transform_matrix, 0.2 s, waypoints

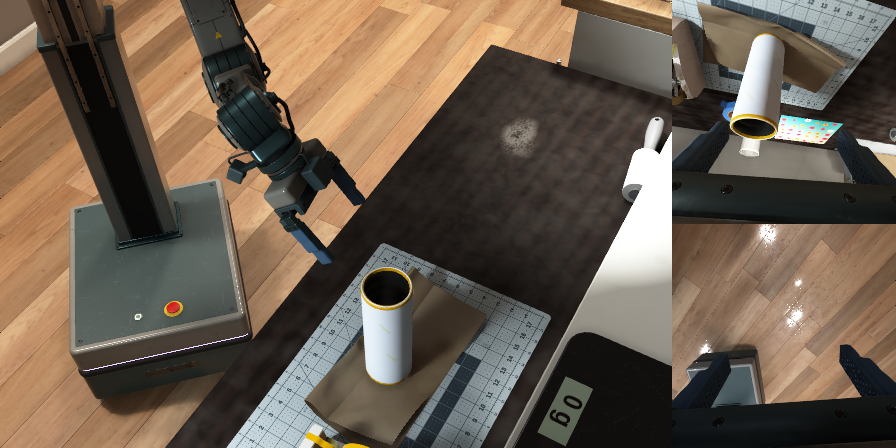R 684 -465 268, 0 0 -100, 0 -100 0, 110. L 698 410 267, 33 47 -82, -82 58 0, 108. Camera 1461 293 1141, -66 10 -75, 22 97 -6
right matrix: 1.000 0.000 -0.002 0.684 0.000 -1.000 0.000 -0.465 -0.002 0.000 -1.000 0.268; gripper: 0.110
left matrix: -0.469 -0.818 0.334 0.698 -0.668 0.576 0.471 0.410 -0.578 -0.003 -0.816 0.267; gripper: 0.108

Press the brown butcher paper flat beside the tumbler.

right matrix: 1.000 0.000 -0.001 0.684 0.000 -1.000 -0.001 -0.464 -0.001 0.001 -1.000 0.268
left matrix: -0.469 -0.820 0.329 0.673 -0.670 0.573 0.472 0.407 -0.576 0.001 -0.818 0.270
